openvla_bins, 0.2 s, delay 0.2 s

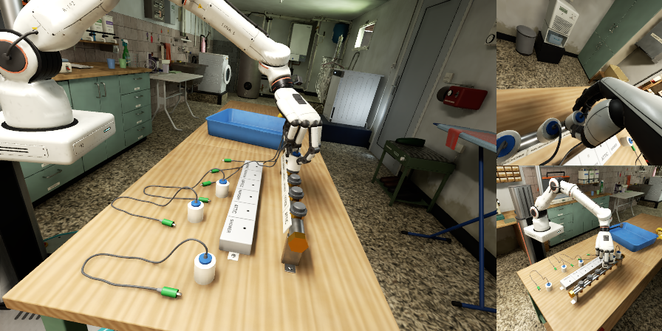R 147 -33 734, -11 90 41, 62 39 -68, 31, tips 20 42 175, 34 93 177, 8 95 177, -15 61 80, -31 59 73. Base. Camera 421, 12 -90 -42

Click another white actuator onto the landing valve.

129 124 126 128 128 128 31 128 128 128 128 128 128 128 128 128 128 128 128 128 128 128 128 128 128
